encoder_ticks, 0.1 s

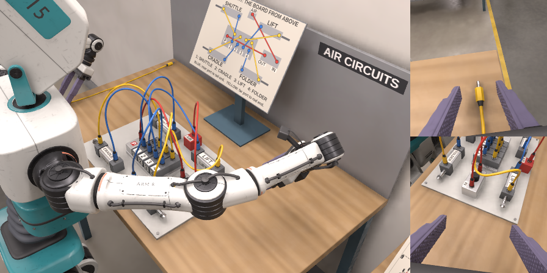R joints 93 46 -86 37 124 -112 -108, 518 -361 183, -20 61 -77, 95 32 0, 110. L joints 98 65 -128 61 105 -107 -6, 290 569 32, -67 -4 -74, -6 100 0, 60. Torso joints 384. Base. Camera -70 -924 1000, 45 62 -64, 81 -59 0
3111,2573,1068,2471,3460,776,814,110,3159,2789,591,2742,3246,832,1983,60,384,0,0,2048

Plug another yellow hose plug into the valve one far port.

3111,2574,1068,2472,3460,776,814,110,3131,2782,595,2732,3252,855,1982,27,384,0,0,2048
